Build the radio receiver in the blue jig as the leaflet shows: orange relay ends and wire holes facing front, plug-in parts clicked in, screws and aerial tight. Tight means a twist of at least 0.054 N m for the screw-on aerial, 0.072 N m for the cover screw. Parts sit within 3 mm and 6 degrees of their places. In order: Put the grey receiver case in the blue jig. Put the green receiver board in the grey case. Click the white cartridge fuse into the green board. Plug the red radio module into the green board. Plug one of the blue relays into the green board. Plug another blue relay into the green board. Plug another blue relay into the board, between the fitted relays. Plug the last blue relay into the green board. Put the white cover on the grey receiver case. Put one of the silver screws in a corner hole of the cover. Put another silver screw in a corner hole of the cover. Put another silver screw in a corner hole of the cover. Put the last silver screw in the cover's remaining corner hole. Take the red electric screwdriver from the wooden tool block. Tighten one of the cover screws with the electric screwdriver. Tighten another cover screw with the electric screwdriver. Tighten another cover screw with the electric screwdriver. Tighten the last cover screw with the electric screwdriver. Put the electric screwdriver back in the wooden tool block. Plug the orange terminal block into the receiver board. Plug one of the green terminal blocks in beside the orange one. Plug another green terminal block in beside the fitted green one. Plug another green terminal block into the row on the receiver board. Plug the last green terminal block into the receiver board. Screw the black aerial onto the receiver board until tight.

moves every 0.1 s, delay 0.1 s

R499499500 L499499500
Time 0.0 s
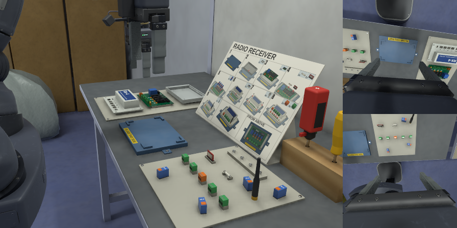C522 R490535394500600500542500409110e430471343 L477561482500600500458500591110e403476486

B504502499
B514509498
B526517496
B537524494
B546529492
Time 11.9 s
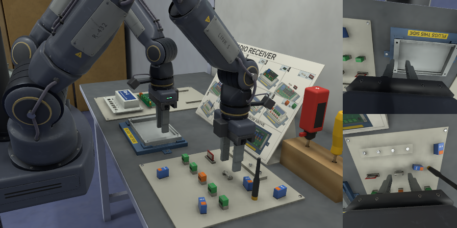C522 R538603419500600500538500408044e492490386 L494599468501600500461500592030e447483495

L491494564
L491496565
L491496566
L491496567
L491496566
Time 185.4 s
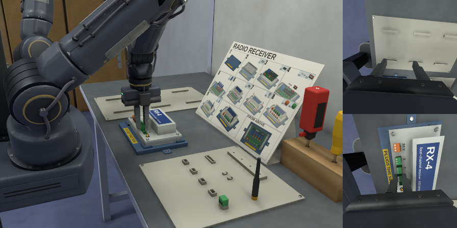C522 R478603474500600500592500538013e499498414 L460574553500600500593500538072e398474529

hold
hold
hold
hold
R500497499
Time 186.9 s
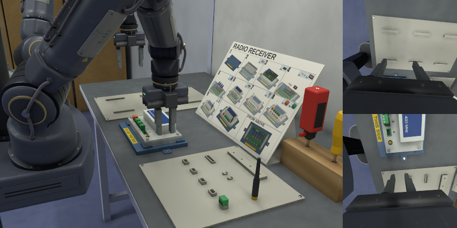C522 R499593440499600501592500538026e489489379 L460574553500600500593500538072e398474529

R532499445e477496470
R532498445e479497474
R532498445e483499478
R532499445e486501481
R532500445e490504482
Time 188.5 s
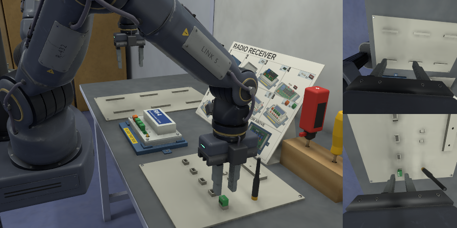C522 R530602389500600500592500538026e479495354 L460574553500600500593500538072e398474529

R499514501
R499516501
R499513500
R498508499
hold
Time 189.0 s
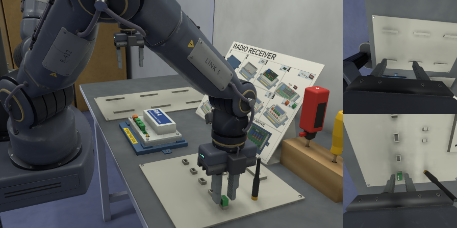C522 R530608389499600500592500538026e482498354 L460574553500600500593500538072e398474529

hold
R499499500500500500474
hold
hold
hold
hold
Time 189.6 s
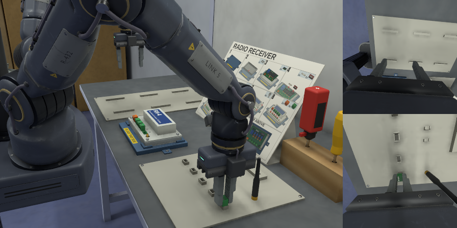C522 R529609389500600500592500538013e483498354 L460574553500600500593500538072e398474529

hold
R499496500
R500481500
R500467500
R499474500
hold
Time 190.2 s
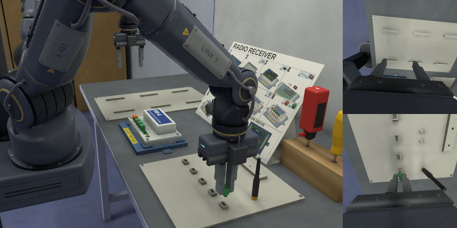C522 R530599389500600500592500538013e478493355 L460574553500600500593500538072e398474529

R499499500
hold
hold
hold
R495488507
R489477517
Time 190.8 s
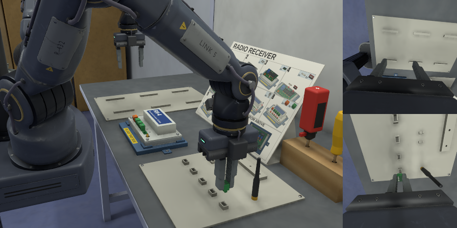C522 R530599390499600500592500538013e478493355 L460574553500600500593500538072e398474529

R479476534e489485512
R470485547e496489514
R466492554e504493516
R465496556e510496518
R465499555e515499519
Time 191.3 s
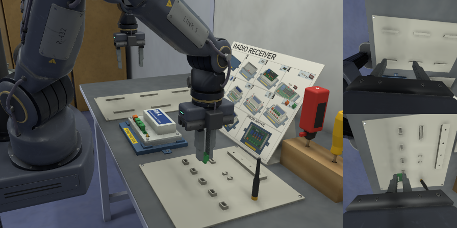C522 R518590408500600500592500538013e475486361 L460574553500600500593500538072e398474529

R465500555e519502522
R465499555e523504526
R466499554
R466499554
R466500554
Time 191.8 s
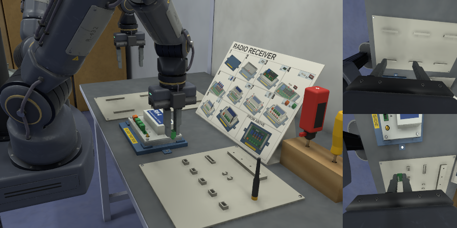C522 R498590440500600500592500538013e487488379 L460574553500600500593500538072e398474529

R465500555
R467501552e518510549
R473505543e515511544
R480510532e511511536
R490518515e509512524
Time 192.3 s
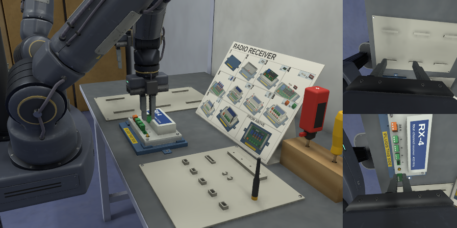C522 R483591465500600499592500538013e495491399 L460574553500600500593500538072e398474529

R496524504
R499517499
hold
R500500499
hold
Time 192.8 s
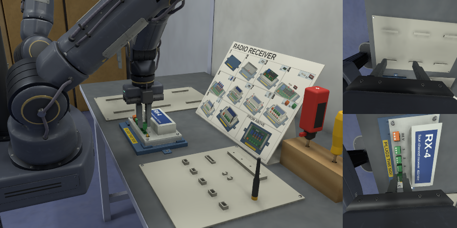C522 R480600469500600500592500538013e498496407 L460574553500600500593500538072e398474529

hold
hold
R500501499
R500503499
R499507499
R499510499
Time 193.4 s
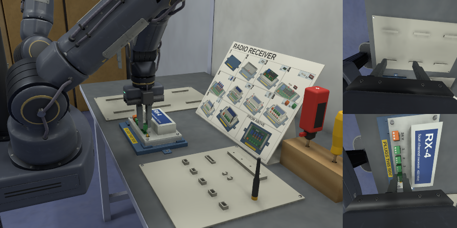C522 R480601469500600500592500538013e498497408 L460574553500600500593500538072e398474529

R499512499
R499511499
R499510499
hold
hold
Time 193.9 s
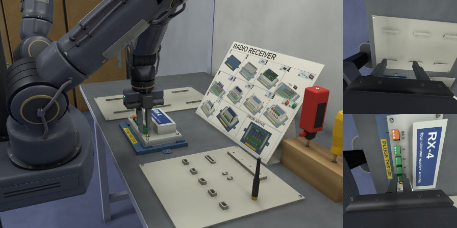C522 R480603469500600500592500538013e499497409 L460574553500600500593500538072e398474529

hold
R499505499
R499500499500500500510
R499500499500500500508
hold
hold
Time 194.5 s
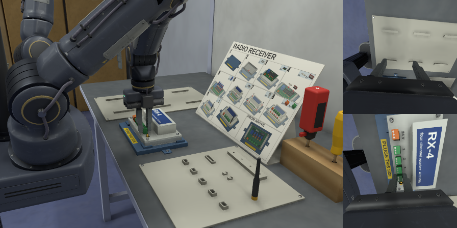C522 R480603469500600500593500538021e499497409 L460574553500600500593500538072e398474529

R499496499
R500485499
R503474496500499500513
R516471482500491500500
R531476466500483500500e494494450
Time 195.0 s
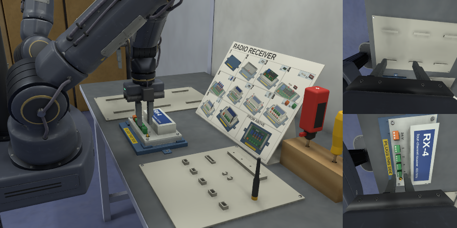C522 R483595466500600500590500543021e496493401 L460574553500600500593500538072e397474529

R539482456500479500500e493497444
R542485453500478500500e489498447
R541487454500478500500e486499454
R542488455500477500500e485501459
R542488454500477500500e485502464
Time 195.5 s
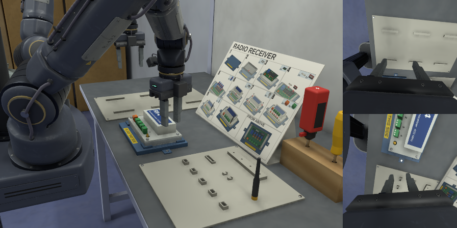C522 R503587445499600500570500572034e492492379 L460574553500600500593500538072e398474529

R542488454500478499500e487503469
R542488453499477499500e488504472
R541489455499477499500e491507477
R541488455500478500500e494509479
R542488454500478500500e497511481
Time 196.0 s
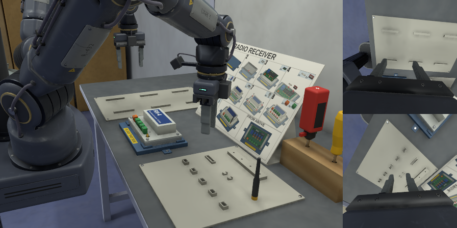C522 R526581421500600500535500594034e484494362 L460574553500600500593500538072e398474529

R543489453500477499500e501513483
R540491456500478499500e505516486
R533496463499481500500
R524504473499486500500
R512515486500492499500
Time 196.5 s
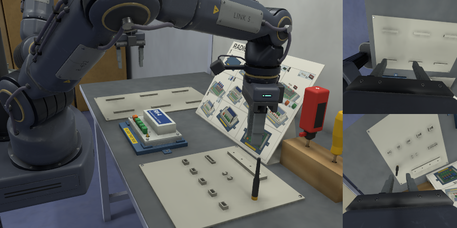C522 R546577399499600500499500600034e485501353 L460574553500600500593500538072e398474529

R503523496
R499517501
R499506501
hold
hold
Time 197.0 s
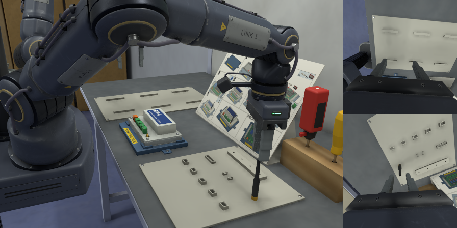C522 R549584397500600500494500600034e488505352 L460574553500600500593500538072e398474529

hold
R499516500
R499534500
R498543501
R498539501e512521497
R498530500e510518498
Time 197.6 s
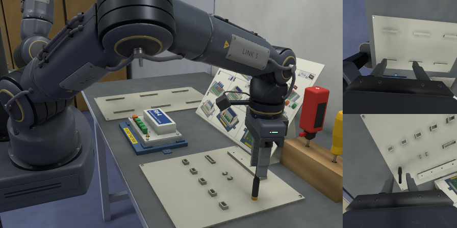C522 R549596397500600500494500600034e491510351 L460574553500600500593500538072e398474529

R499519500e506512499
R499507500e503505500
hold
R499499500
R499499500500500500466
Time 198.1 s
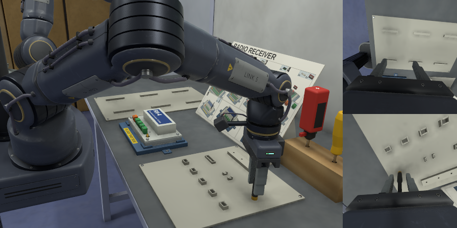C522 R548605397500600500494500600034e493515350 L460574553500600500593500538072e397474529

hold
hold
hold
hold
hold
hold
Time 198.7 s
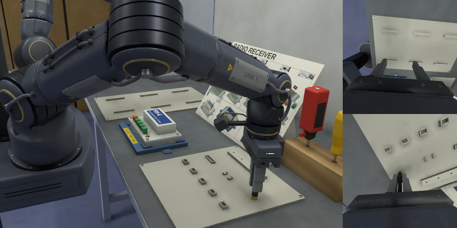C522 R548605397500600500494500600012e493515350 L460574553500600500593500538072e398474529

hold
R499497500
R499481500
R499467500
R499473500
R499489500
hold
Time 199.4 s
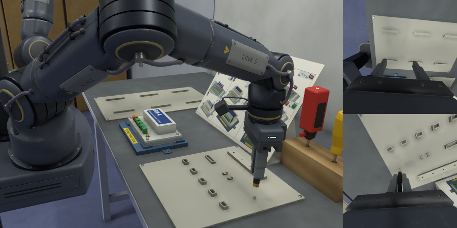C522 R548596397500600500494500600012e491510351 L460574553500600500593500538072e397474529

hold
hold
R493487506500494500500
R486475514500487500500
R473475527499480500500e492485504
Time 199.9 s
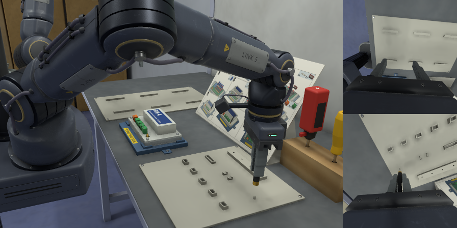C522 R548594398500600500491500600012e490509351 L461574553500600500593500538072e398474529

R461482539500475500500e495488506
R456490544500474500500e499491508
R454495547500473500500
R455498545500474501500
R453498546501473501500
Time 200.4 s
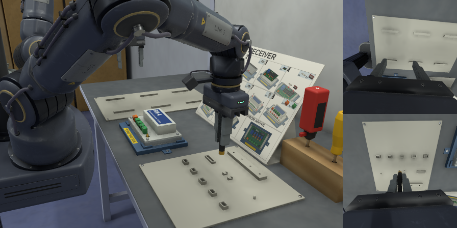C522 R529586417500600499451501587012e488502355 L460574553500600500593500538072e398474529

R454498546501473500500
R453498547500473500500e520504525
R454497547500474501500e523507531
R455498545500474501500e523507536
R454499546501473500500e523508543
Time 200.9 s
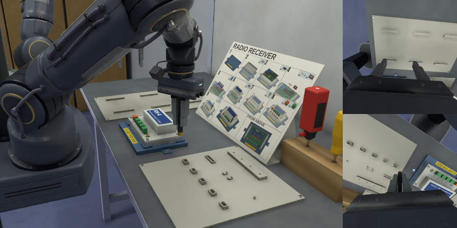C522 R505585441500600499415500553012e496503368 L460574553500600500593500538072e398474529

R455500545501474500500
R464504536501479501500
R474510525500484501500
R486518513500491500500
R494524504
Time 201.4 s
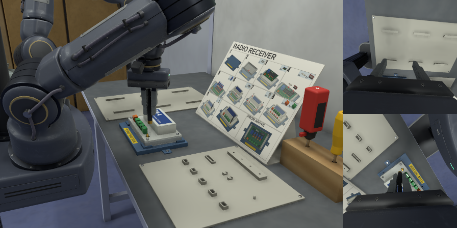C522 R484587462500600499401500514012e506507390 L460574553500600500593500538072e397474529

R499517499501500500500
hold
hold
hold
hold
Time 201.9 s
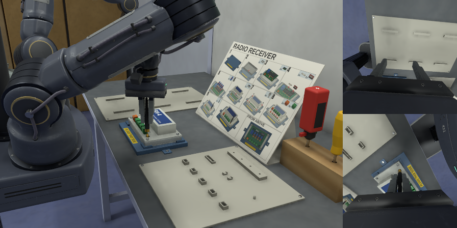C522 R483594463500600500401500511012e508510393 L460574553500600500593500538072e397474529

R500502499
R500505499
R499508499
R499508499
R499505499
hold
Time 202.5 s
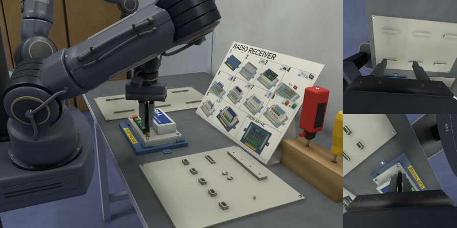C522 R483597463500600500401500512012e509511394 L460574553500600500593500538072e397474529

hold
R500502500500522500500e500499501
R500502500500544500500
R500502500500554500500
R500502499500555500500
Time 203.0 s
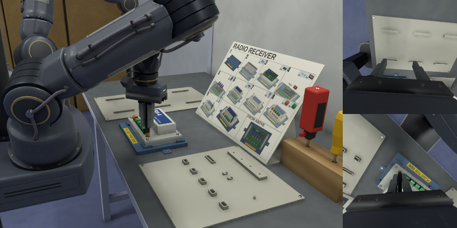C522 R483597463500600500418500558012e507508395 L460574553500600500593500538072e398474529

R500502499500555500500e492487504
R500501499500555500500
R500501499500556500500
R500501499500555500500e492488506
R500501499500555500500
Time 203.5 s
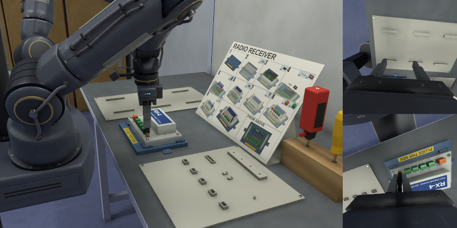C522 R483597463500600500503500600012e502500397 L460574553500600500593500538072e398474529

R500501499500557500500
R500501499500556500500
R500501499500556500500e489488507
R500501499500556500500
R500501499500556500500
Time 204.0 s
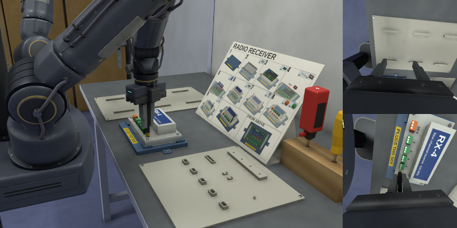C522 R483597463500600500580500559012e497494399 L460574553500600500593500538072e398474529

R500501499499556500500
R500501498499556500500e489490508
R499501498500557500500
R499501498500556500500
R499501498499556500500
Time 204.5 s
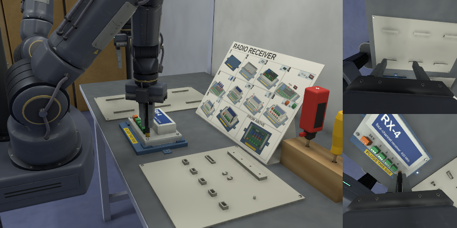C522 R483597463500600500589500454012e489486404 L460574553500600500593500538072e398474529

R499501499500555500500
R499501499500555500500e490493508
R499501499500555500500
R499501499500555500500
R499501499500554500500
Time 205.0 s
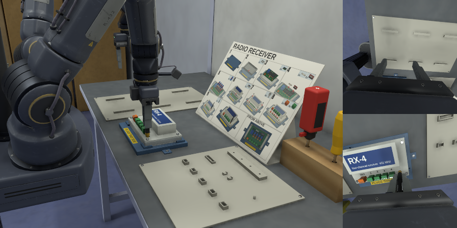C522 R483597463500600500520500402012e484483407 L460574553500600500593500538072e398474529

R499501499500556500500
R499501499500555500500
R499501499500555500500
R499501499500552500510e490495509
R499501499500533500500
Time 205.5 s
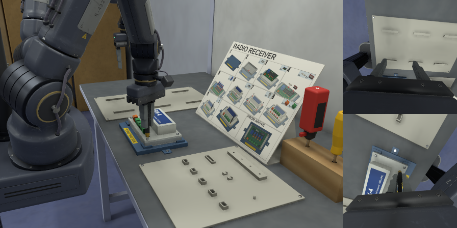C522 R483597463500600500424500436012e475478413 L460574553500600500593500538072e398474529

hold
R499500500500503500500
hold
R500499499
R500500499500496500500
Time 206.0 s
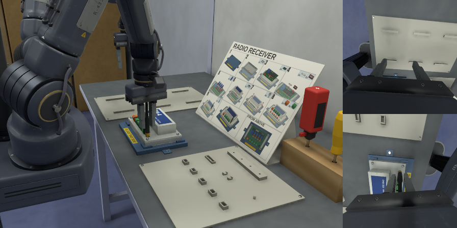C522 R483597463500600500416500445022e474478414 L460574553500600500593500538072e398474529

R500500499500476500500
R499499499500456500500
R499499499500446500500
R499500499500444500500
R500500499500443501500
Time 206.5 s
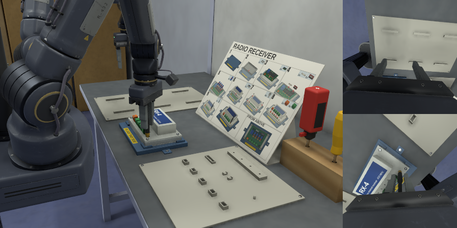C522 R483597463500600500465500406022e478479412 L460574553500600500593500538072e398474529

R500500499500443501500e518511488
R500500499501443500500
R499500499501443500500
R499499499500443500500
R499499499500443500500
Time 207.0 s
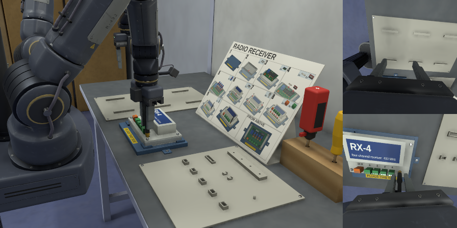C522 R483597463500600500572500430022e487485405 L460574553500600500593500538072e397474529

R499500499500443500500e516513491
R499500499500442500500
R500500500500444500500
R499500500500443500500
R499499499500443500500
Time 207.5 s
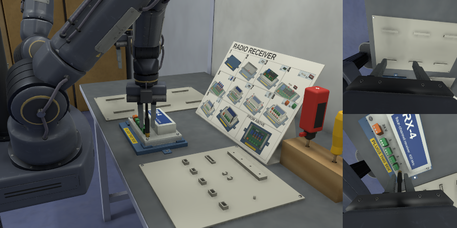C522 R483597463500600500599500516022e493490402 L460574553500600500593500538072e397474529

R499499499501443500500e514515491
R500500499501444500500
R500500499500444500500
R499500499500443500500
R499500500500442500500e513517494
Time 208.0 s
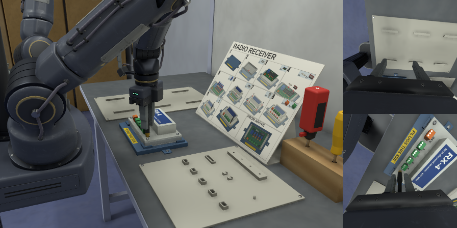C522 R483597463500600500535500594022e500497398 L460574553500600500593500538072e398474529

R499499499500443500500
R499499499501443500500
R499500499501442500500e510517495
R500500499500443500500
R500500500500443500500
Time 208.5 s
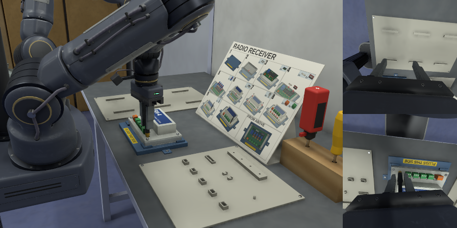C522 R483597463499600500437500578022e505506395 L460574553500600500593500538072e397474529

R499499500500442500500e510517496
R499499499501443500500
R499500499501447500500
R499500499500466500500
R499500499500488500500
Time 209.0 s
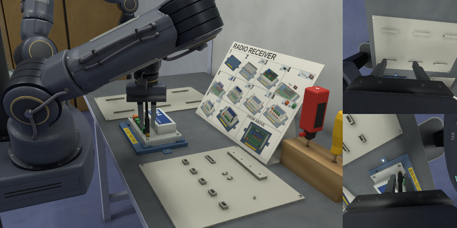C522 R483597463500600500401500490022e510514393 L460574553500600500593500538072e397474529

hold
R499499500500500500478
hold
hold
R500500499
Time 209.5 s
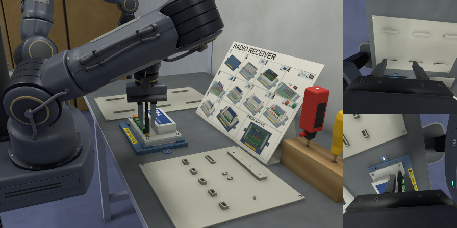C522 R483597463499600500401499485022e510514394 L460574553500600500593500538072e397474529

hold
hold
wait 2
R499500499500523500500e498496501
R499500499500546500500
R499500499500557500500e493486503
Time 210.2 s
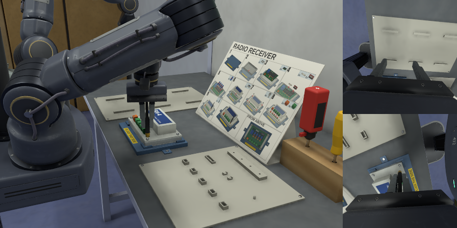C522 R483597463499600500400499497012e510514394 L460574553500600500593500538072e398474529

R499500499500558500500
R499500499500556500500
R499500499499556500500e492486505
R499500499499557500500
R499500499500558500500
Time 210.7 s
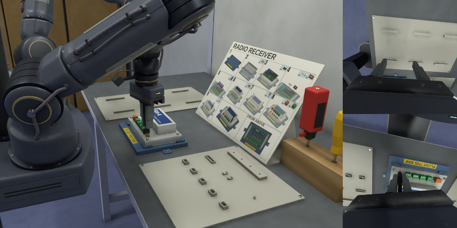C522 R483597463500600500446500584012e505505395 L460574553500600500593500538072e398474529

R499499499500557500500e490486505
R499499499499558500500
R500499499500556500500
R500499500500556500500
R499499500500558500500e490488507
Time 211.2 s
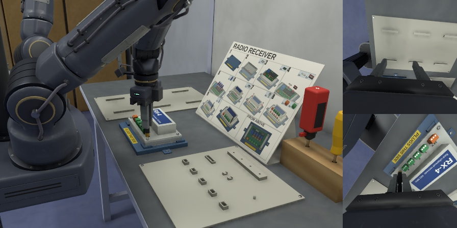C522 R483597463500600500555500583012e498495399 L460574553500600500593500538072e398474529

R499499500500558500500
R499500499500557500500
R500499499500556500500
R500499499500557500500
R500499499500557500500e489490508
